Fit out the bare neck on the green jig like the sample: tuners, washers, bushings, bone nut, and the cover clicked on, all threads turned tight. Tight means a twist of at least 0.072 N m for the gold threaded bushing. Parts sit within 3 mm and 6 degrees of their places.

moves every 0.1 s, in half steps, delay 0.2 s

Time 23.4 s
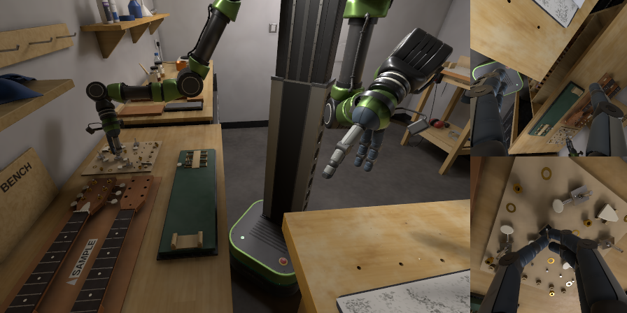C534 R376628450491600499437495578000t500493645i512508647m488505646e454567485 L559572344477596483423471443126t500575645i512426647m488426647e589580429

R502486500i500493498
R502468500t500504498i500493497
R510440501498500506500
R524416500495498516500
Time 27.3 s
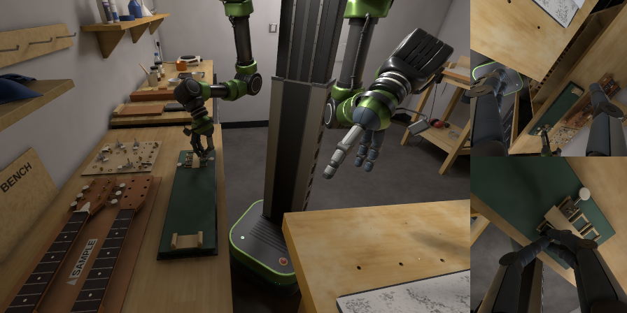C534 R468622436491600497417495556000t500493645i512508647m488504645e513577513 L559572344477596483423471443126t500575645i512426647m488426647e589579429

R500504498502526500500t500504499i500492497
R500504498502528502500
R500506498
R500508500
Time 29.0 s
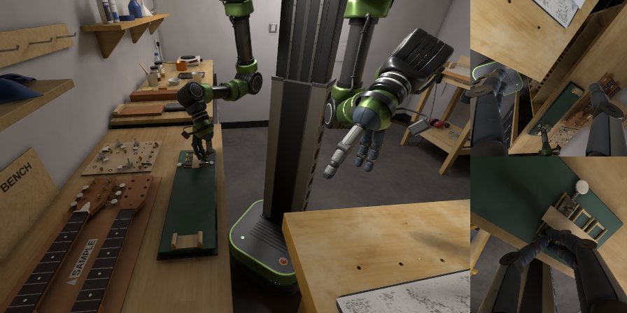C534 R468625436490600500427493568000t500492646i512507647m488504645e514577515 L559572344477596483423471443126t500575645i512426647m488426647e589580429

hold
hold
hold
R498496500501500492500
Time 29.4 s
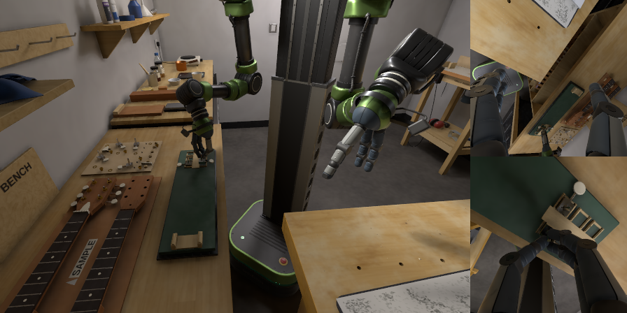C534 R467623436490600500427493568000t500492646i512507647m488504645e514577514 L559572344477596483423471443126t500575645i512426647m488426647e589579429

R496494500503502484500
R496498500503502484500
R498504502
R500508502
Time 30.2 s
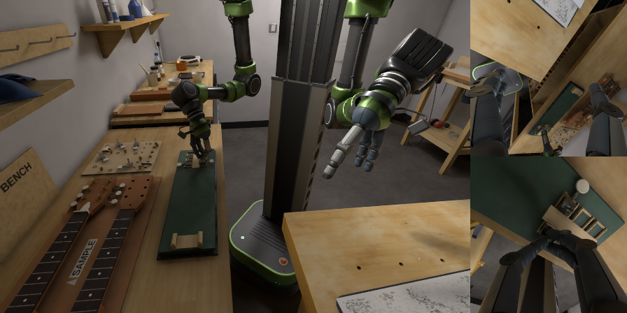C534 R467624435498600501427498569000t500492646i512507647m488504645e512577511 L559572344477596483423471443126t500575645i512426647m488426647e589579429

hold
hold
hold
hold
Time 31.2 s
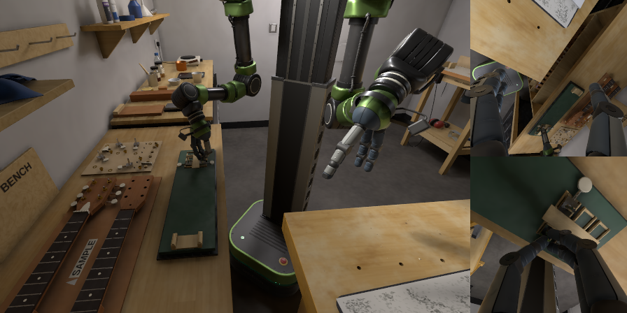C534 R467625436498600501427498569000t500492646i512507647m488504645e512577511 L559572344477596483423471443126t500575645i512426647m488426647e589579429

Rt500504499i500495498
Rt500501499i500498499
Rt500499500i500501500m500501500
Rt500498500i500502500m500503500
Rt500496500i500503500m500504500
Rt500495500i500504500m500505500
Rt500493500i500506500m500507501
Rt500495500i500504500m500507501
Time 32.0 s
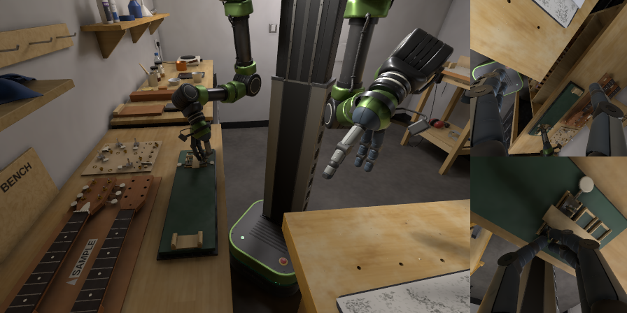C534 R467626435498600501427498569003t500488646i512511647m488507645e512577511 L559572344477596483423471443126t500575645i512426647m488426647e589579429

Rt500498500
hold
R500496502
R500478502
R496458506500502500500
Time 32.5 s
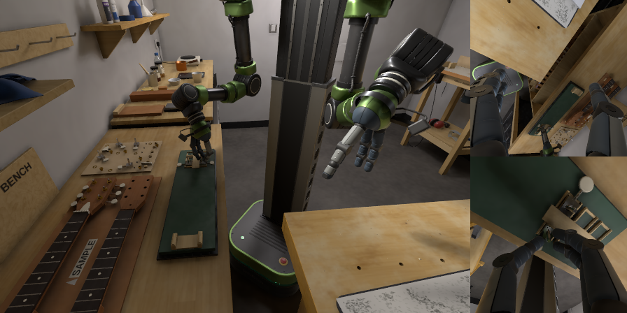C534 R467626435498600501427498569013t500484646i512515647m488514646e512577511 L559572344477596483423471443126t500575645i512426647m488426647e589579429

R469446518500510502500
R438446534500522502500
R407460550502532502500
R386476561502540502500
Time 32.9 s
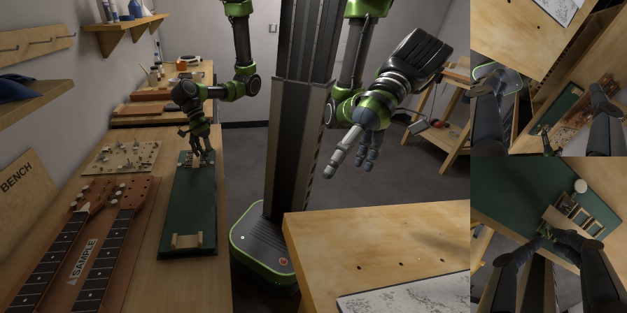C534 R465620437498600501429498571013t500484646i512515647m488514646e512578510 L559572344477596483423471443126t500575645i512426647m488426647e589579429

R376488566502544504500
R371494570502546504500
R369496570502546504500
R369496570502546504500
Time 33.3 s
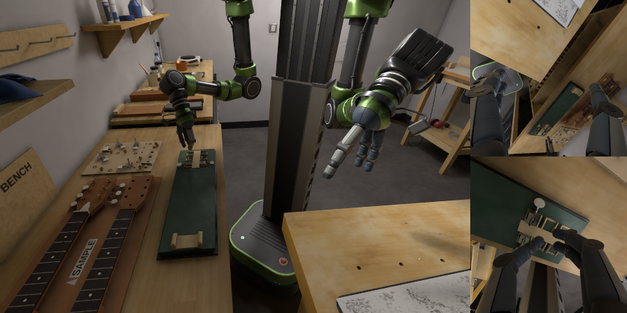C534 R448616445498600502446497584013t500484646i512515647m488514646e510579503 L559572344477596483423471443126t500575645i512426647m488426647e589579429

R369496570502548506500
R369496570502548506500
R369496570502548506500
R369496570502546506500
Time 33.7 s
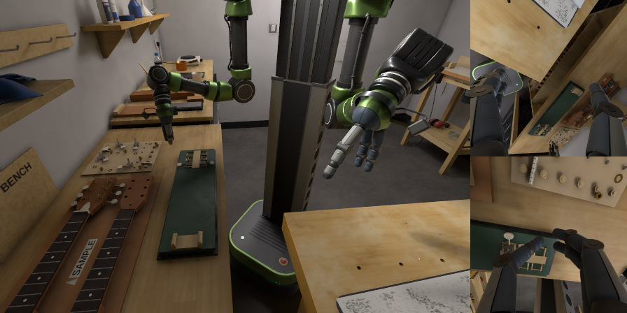C534 R427615456497600503469496595013t500484646i512515647m488514646e502580497 L559572344477596483423471443126t500575645i512426647m488426647e589579429

R369496570502546506500
R371496570502546506500
R371498568502546506500
R378502564502544506500
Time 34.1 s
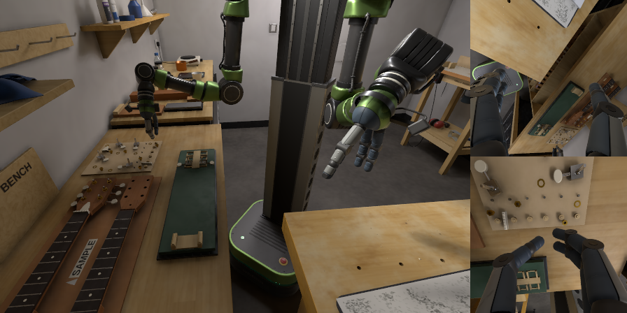C534 R406615467495600505494495600013t500484646i512515647m488514646e489579495 L559572344477596483423471443126t500575645i512426647m488426647e589579429

R405520550502534506500
R440536534500522504500
R471540518
R490532507
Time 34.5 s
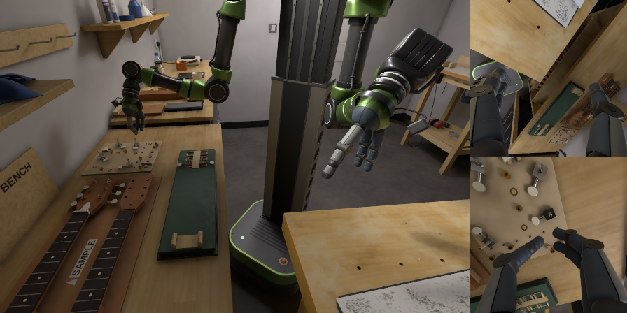C534 R389616476494600506515495599013t500484646i512515647m488514646e479577495 L558572344477596483423471443126t500575645i512426647m488426647e589579429

R500518502500502502500
R502510500
hold
R502502500
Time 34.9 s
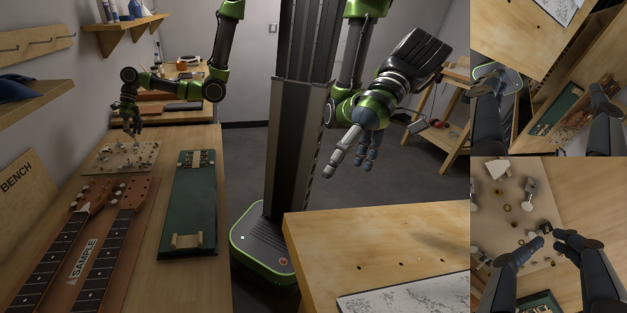C534 R385621478494600506520495598013t500484646i512515647m488514646e478577495 L558572344477596483423471443126t500575645i512426647m488426647e589579429

hold
hold
hold
hold
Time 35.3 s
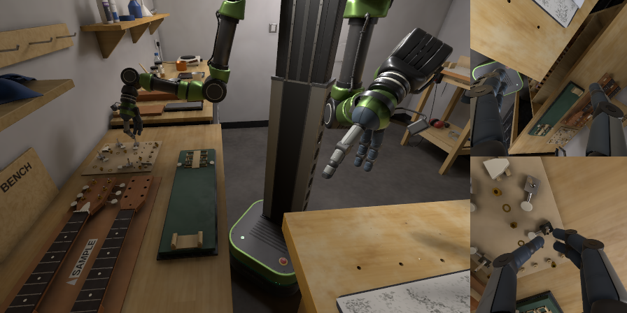C534 R385622478494600506520495598013t500484646i512515647m488514646e478577495 L558572344477596483423471443126t500575645i512426647m488426647e589579429

hold
hold
R502498500
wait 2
R502506500
R500514500502500500500
R500524500
R502528500t500502499i500499499
R502526500t500501500i500499500m500499501
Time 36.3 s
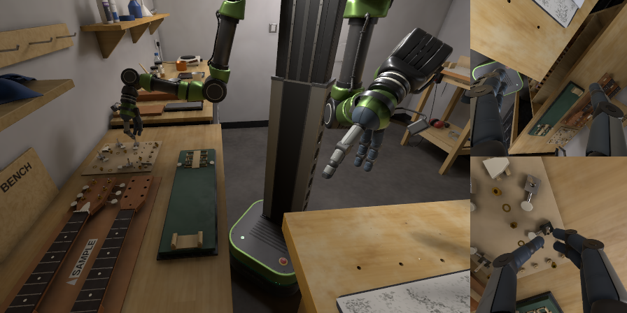C534 R385623478494600507520495598013t500484646i512515647m488514646e478577495 L558572344477596483423471443126t500575645i512426647m488426647e589579429

R502520500t500501500i500499500
R502512502m500499500
hold
hold
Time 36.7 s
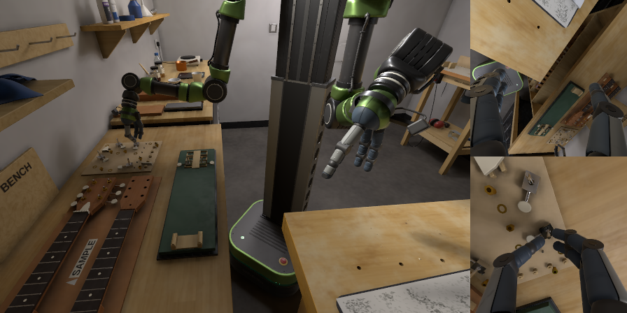C534 R385627478494600507520494598011t500485646i512514647m488514647e478577495 L558572344477596483423471443126t500575645i512426647m488426647e589579429

Rt500505500i500496500m500496500
Rt500506500i500495500m500495500
R502498500t500506500i500495500m500495500
Rt500506500i500494500m500495500
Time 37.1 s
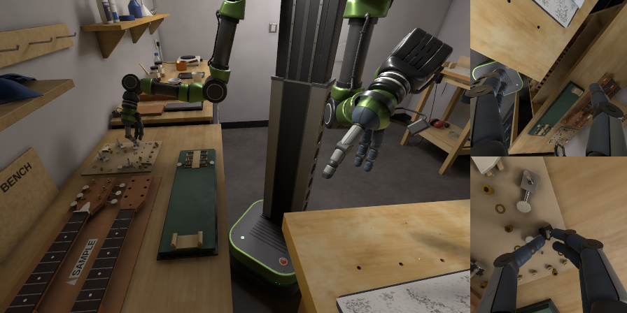C534 R385628478494600507520494598006t500488646i512512647m488511647e478577495 L558572344477596483423471443126t500575645i512426647m488426647e589579429

Rt500502500i500497500m500498500
Rt500503498i500497498m500498499
Rt500505497i500495497m500498498
hold
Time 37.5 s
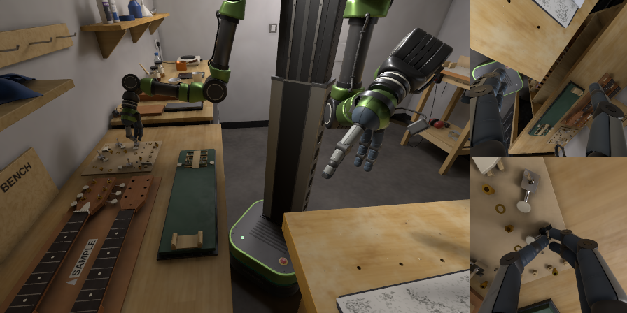C534 R385628478494600507520494598000t500492646i512509648m488507647e478577495 L558572344477596483423471443126t500575645i512426647m488426647e589579429

Rt500506498i500494498m500497499
Rt500505498
hold
R502486502
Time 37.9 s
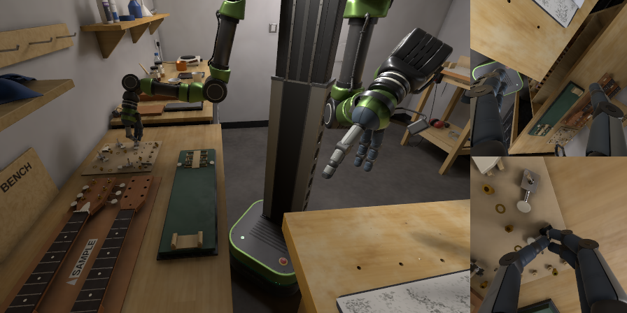C534 R385628478494600507520494598000t500494645i512509647m488504645e478577495 L558572344477596483423471443126t500575645i512426647m488426647e589579429

R502462500
R502428500
R502392500500498500500
R508376499500490506500
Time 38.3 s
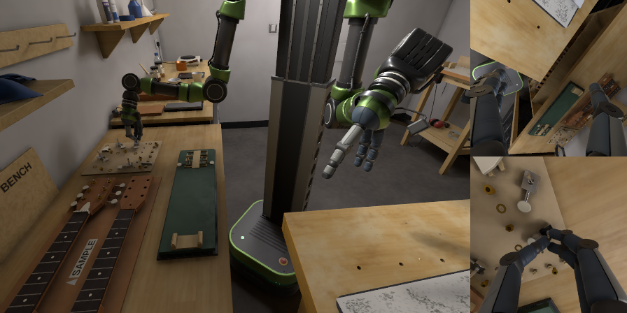C534 R385626478494600507520494598000t500494645i512509647m488504645e478577495 L558572344477596483423471443126t500575645i512426647m488426647e589579429

R518380495499476518500
R531408490500458532500
R541442485501440542500
R549470481507426549500
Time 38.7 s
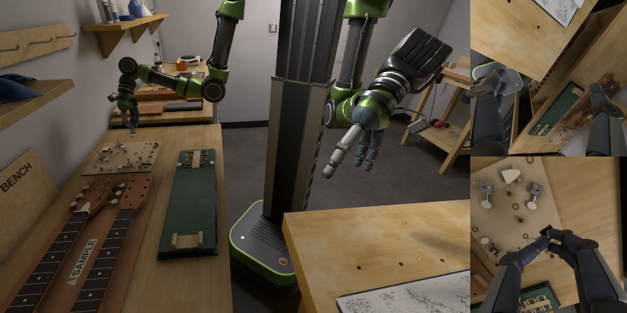C534 R386609477490599507516495599000t500494645i512509647m488504645e477577495 L558572344477596483423471443126t500575645i512426647m488426647e589579429

R551488479513420553500
R554496477519418553500
R554500477523418552500
R554500477529418548500
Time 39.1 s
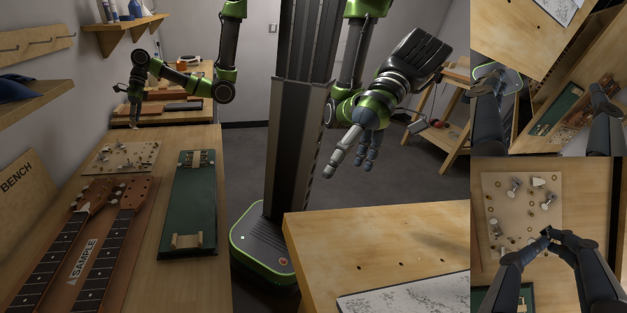C534 R393602474461592500476490597000t500494645i512509647m488504645e493579496 L559572344477596483423471443126t500575645i512426647m488426647e589579429

R554500475535418544500i500493497
R554500475540418541500
R556500475544420537500
R556500475548420533500
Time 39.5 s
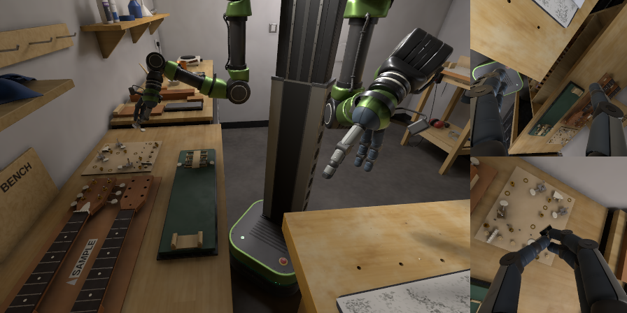C534 R399602470441581493446468578000t500494645i512509647m488504645e504579497 L559572344477596483423471443126t500575645i512426647m488426647e589579429

R556498473552420529500
R556498473557420526500
R556498473557422524500
R554498475559422522500
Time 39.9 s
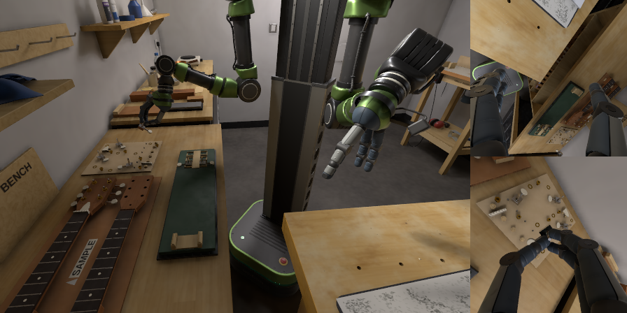C534 R408602466432571484429441538000t500494645i512509647m488504645e513578499 L559572344477596483423471443126t500575645i512426647m488426647e589579429

R554498475559422520500
R554498475559422520500
R556498475559422520500
R554496475557420520500
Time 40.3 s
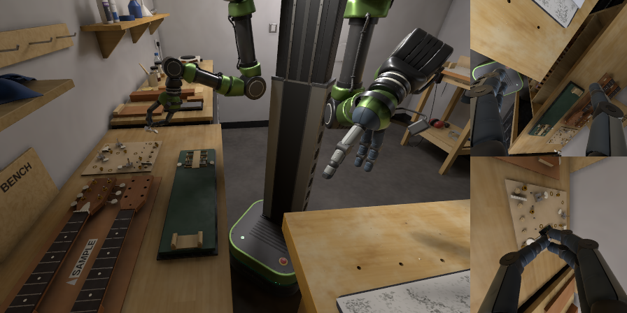C534 R416601461431569477432428486000t500494645i512509647m488504645e518577504 L559572344477596483423471443126t500575645i512426647m488426647e589579429

R554498475557420520500
R554496475555420519500
R554498475555420519500
R552496475553418517500
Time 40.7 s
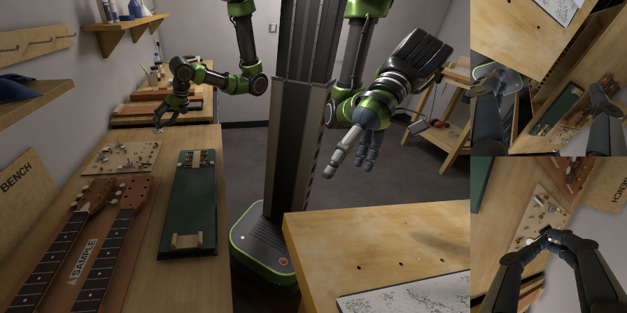C534 R426601456437571469461436433000t500494645i512509647m488504645e520576513 L559572344477596483423471443126t500575645i512426647m488426647e589579429

R552498475553418513500
R550496475553416511500
R550496473554416507500
R548496475552416503500
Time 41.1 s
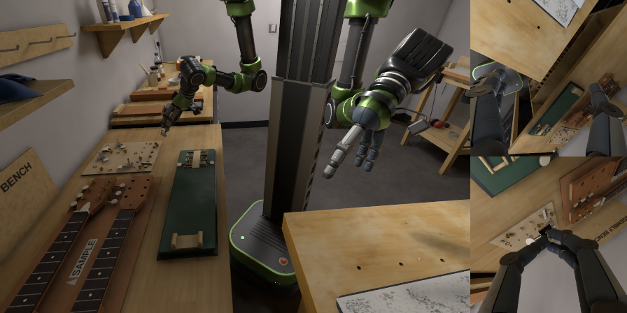C534 R434601452445576464502458409000t500494645i512509647m488504645e518574520 L559572344477596483423471443126t500575645i512426647m488426647e589579429

R548496475552414499500
R546498475550414495500t500504499i500492497
R546498475551414491500
R544502475549414485500
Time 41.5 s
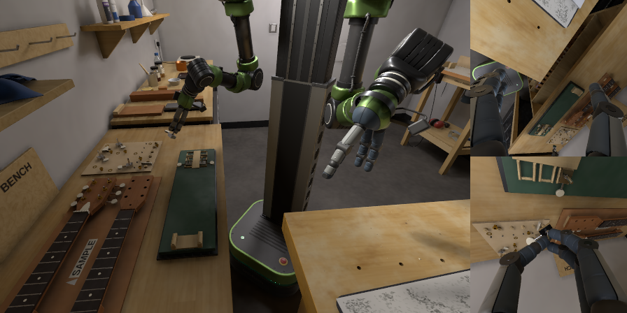C534 R442601447461585465546485412000t500494645i512509647m488504645e514575522 L559572344477596483423471443126t500575645i512426647m488426647e589579429

R540508474549416481500
R533532480550428469500
R519568485555452457500
R509592491551476455500
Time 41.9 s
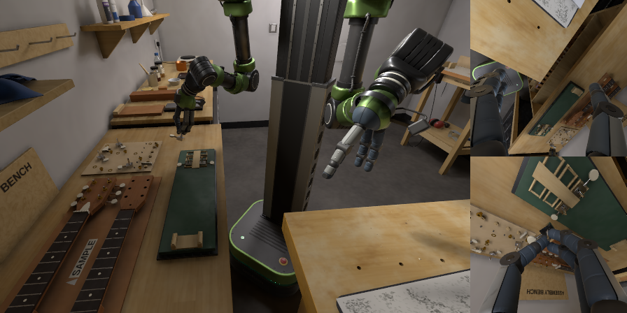C534 R449602443482596477580500441000t500493646i512508647m488504645e510577517 L559572344477596483423471443126t500575645i512426647m488426647e589579429

R500598494538490464500
R500582498523496477500
R500558502
R502534504
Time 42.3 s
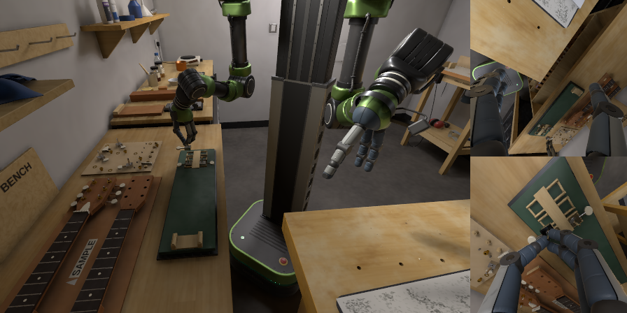C534 R451614442504600499588496453000t500493646i512508647m488504645e505579507 L559572344477596483423471443126t500575645i512426647m488426647e589579429

R502518504
hold
hold
hold
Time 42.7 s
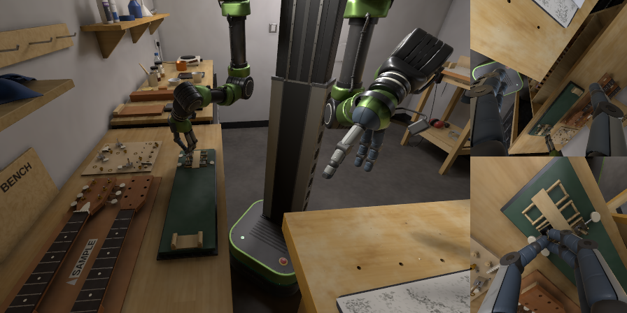C534 R451621442509600504588494454000t500493646i512508647m488504645e504579506 L559572344477596483423471443126t500575645i512426647m488426647e589579429

hold
hold
hold
hold
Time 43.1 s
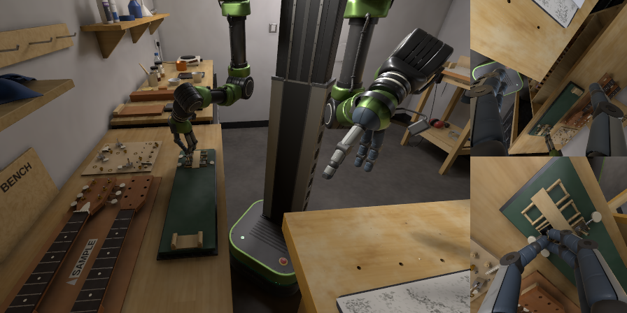C534 R451622442509600504588494454000t500493646i512508647m488504645e504579506 L559572344477596483423471443126t500575645i512426647m488426647e589579429

hold
R500500502
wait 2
R502502502499494508500
R502504502497488516500
hold
R502502502497492510500
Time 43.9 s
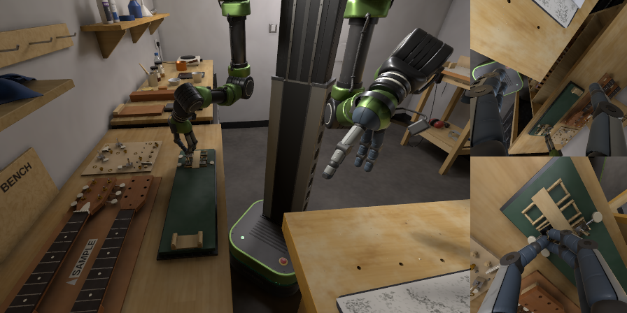C534 R451622442507600504589495455000t500493646i512508647m488504645e504579506 L559572344477596483423471443126t500575645i512426647m488426647e589579429

hold
R500500502
hold
hold
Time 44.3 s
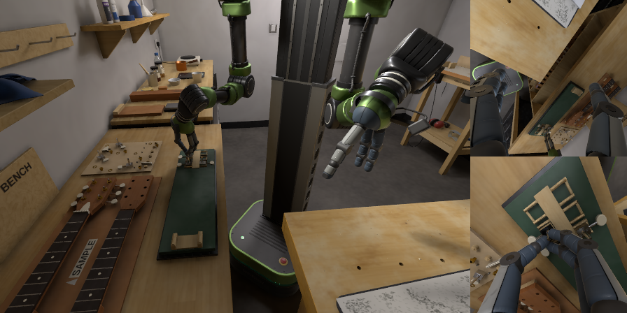C534 R451623442501600503591500459000t500493646i512508647m488504645e506578509 L559572344477596483423471443126t500575645i512426647m488426647e589579429

hold
R502502502
R502506502
R502508502
R500510502
R500510502
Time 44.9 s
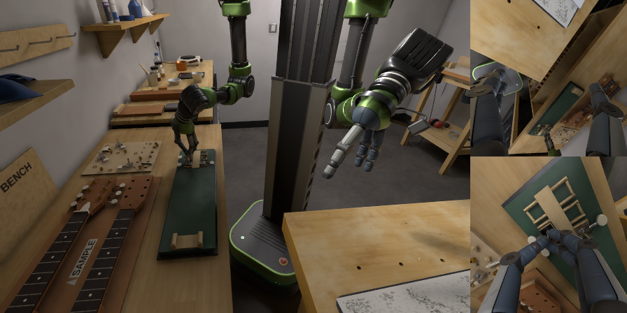C534 R451623442501600503591500459000t500493646i512508647m488504645e506578509 L559572344477596483423471443126t500575645i512426647m488426647e589579429

R500508502
R502506502
hold
hold
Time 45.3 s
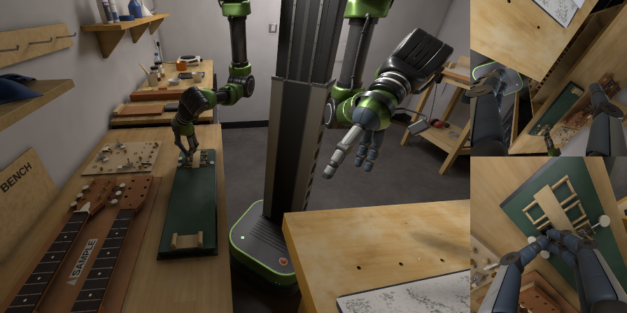C534 R451625442502600503591500459000t500493646i512508647m488504645e506578509 L559572344477596483423471443126t500575645i512426647m488426647e589579429

hold
Rt500502499i500497499m500499500
Rt500501500i500500501m500499500
Rt500498500i500502500m500502500
R500500502t500497500i500503500m500503500
Rt500496500i500504499m500505500
Rt500492500i500507500m500508501
Rt500494500i500504500m500507501
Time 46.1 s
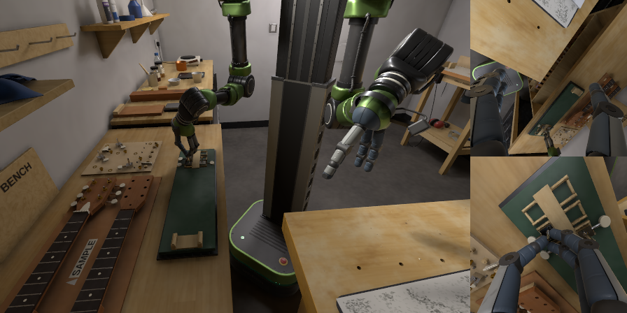C534 R451625442501600503591500459000t500491646i512510647m488505645e506578509 L559572344477596483423471443126t500575645i512426647m488426647e589579429

Rm500505501
hold
Rm500502500
R502488502
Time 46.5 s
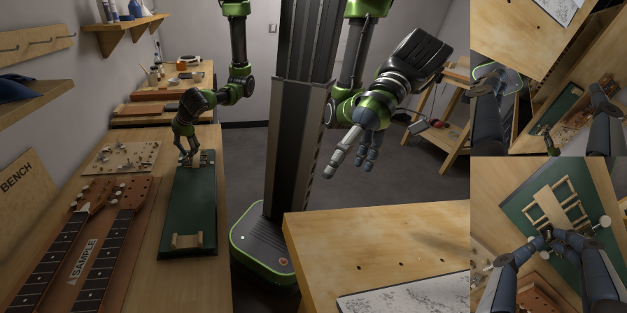C534 R451625442501600503591500459013t500484646i512515647m488513646e506578509 L559572344477596483423471443126t500575645i512426647m488426647e589579429

R502466502
R480452501500496500500
R444446496502488498500
R404458492502482498500
R376472488502476496500
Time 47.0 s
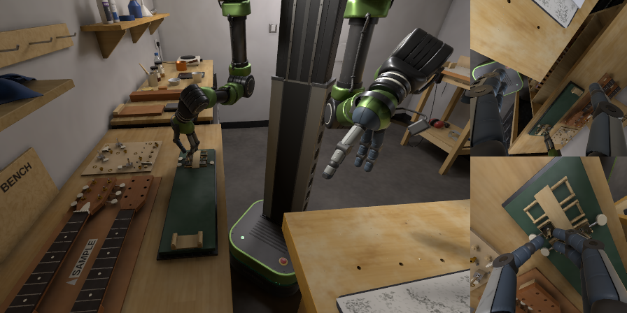C534 R450620442501600503592500460014t500484646i512515647m488514646e505579507 L559572344477596483423471443126t500575645i512426647m488426647e589579429

R361486487502474496500
R355492487502472496500
R353494487502472498500
R353496487502472498500
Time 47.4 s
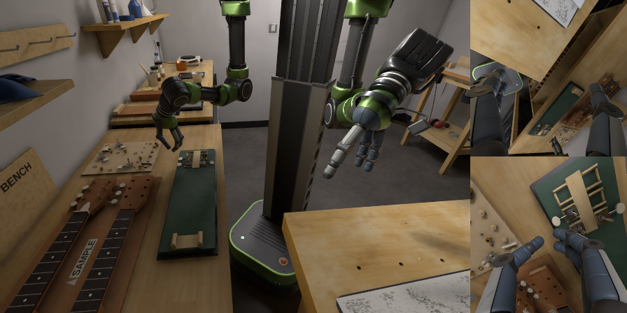C534 R431616440504600505596498472014t500484646i512515647m488514646e498580495 L559572344477596483423471443126t500575645i512426647m488426647e589579429

R353496487502472498500
R353498485500472496500
R373508486500476498500
R404524490500482498500
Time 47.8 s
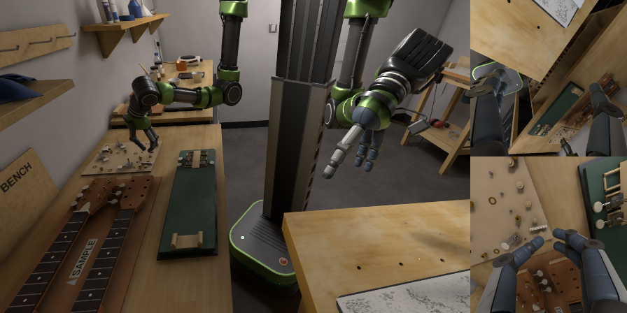C534 R408616438505600507599496487014t500484646i512515647m488514646e485578485 L559572344477596483423471443126t500575645i512426647m488426647e589579429

R442534496500488500500
R474532498
R492524501
R500514500
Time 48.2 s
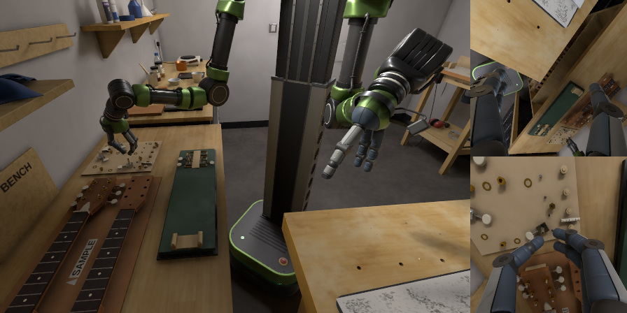C534 R393619436506599508600494496014t500484646i512515647m488514646e476575480 L558572344477596483423471443126t500575645i512426647m488426647e589579429

hold
hold
hold
hold
